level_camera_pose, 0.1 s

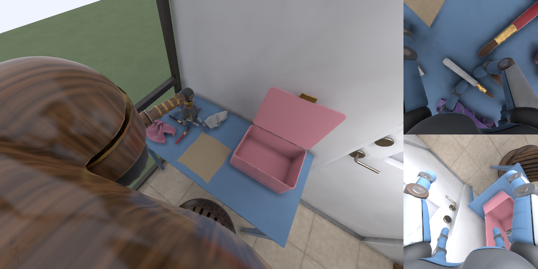R 771 396 85, 0 100 0, -82 0 58, 195, tips 0 -110 179, 109 0 179, 0 109 179, -109 0 179. L -88 895 666, 0 100 0, -53 0 -85, 26, tips 0 23 163, 146 0 158, 0 -23 163, -146 0 158. Base. Head 35 58. Camera 1685, 0 85 53, 100 0 0
R693599271500600500418500558195t500500500i500500500m500500500r500500500 L478724417500600500447500415026t500500500i500500500m500500500r500500500 B500500500 E500500

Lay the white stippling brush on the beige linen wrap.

L478724416500600499447499415017t500495500m500505500 E499500
